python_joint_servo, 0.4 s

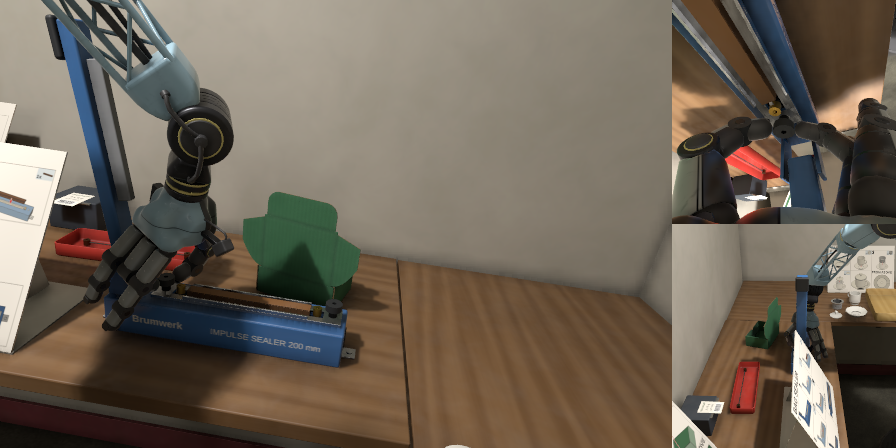R joints -39 41 -44 115 64 50 142, 654 132 77, 4 29 -96, -99 15 1, 28, tips 0 -27 158, 30 104 173, 0 24 159, -30 98 174. Torso joints 475. Camera 201 -344 437, 87 37 -34, 43 -90 12
arm.servo_j([-0.689, 0.722, -0.765, 2.015, 1.117, 0.875, 2.480])
arm.gripper.move(0.028)
arm.move_thumb(0.000, -0.027, 0.158)
arm.move_index(0.030, 0.104, 0.173)
arm.move_middle(0.000, 0.024, 0.159)
arm.move_ring(-0.030, 0.098, 0.174)
torso.move(0.475)

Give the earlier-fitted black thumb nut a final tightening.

arm.servo_j([-0.694, 0.713, -0.771, 2.016, 1.107, 0.879, 2.489])
arm.gripper.move(0.033)
arm.move_thumb(0.000, -0.029, 0.157)
arm.move_index(0.030, 0.124, 0.158)
arm.move_middle(0.000, 0.028, 0.160)
arm.move_ring(-0.030, 0.124, 0.158)
